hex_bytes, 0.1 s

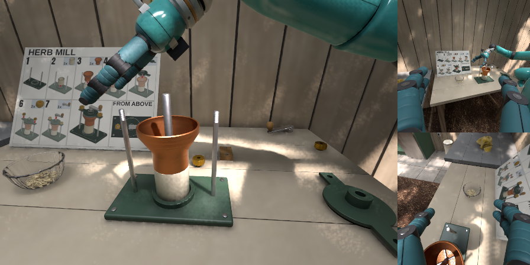R -142 36 279, -74 66 -11, -18 -5 98, 110, tips 0 -64 146, 12 63 147, -12 63 146. L -456 -142 -161, 35 11 93, 94 0 -35, 126, tips 0 75 145, 12 -74 147, -12 -74 147. Base. Head -26 23. Camera 234, 0 39 92, 100 0 0

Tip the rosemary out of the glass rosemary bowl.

88788190B88777A77F204800800800800800800800800800800800800800800800000800800800800800800800800800800800800800800
